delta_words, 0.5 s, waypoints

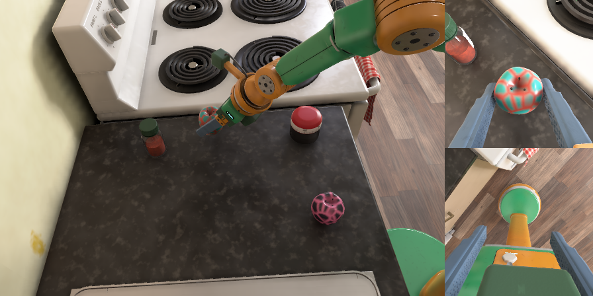R 418 256 580, 0 100 0, 78 0 63, 80. L -64 528 495, -53 77 35, 56 0 83, 53. Camera 580, -6 78 62, 100 8 0

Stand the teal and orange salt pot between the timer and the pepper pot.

R near 1 tipaway 0 L right 1 tipaway 0 close 11
